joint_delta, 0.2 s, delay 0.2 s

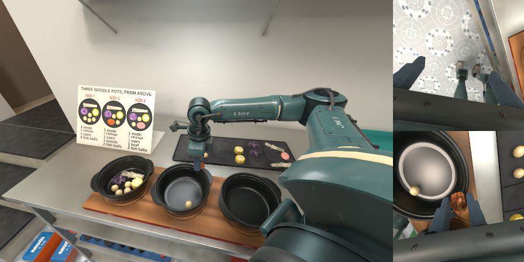R joints 87 68 -92 117 -94 86 8, 396 -295 119, 1 0 -100, 67 -75 1, 28. L joints 105 46 -95 87 -80 97 -139, 508 259 242, 0 0 -100, 0 -100 0, 110. Torso joints 380. Base. Head -38 35. Camera 99 -54 526, 65 -51 -57, -62 -79 0

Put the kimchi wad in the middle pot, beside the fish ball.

R478382466562451471700497 L499500502499499501500500 B500500500
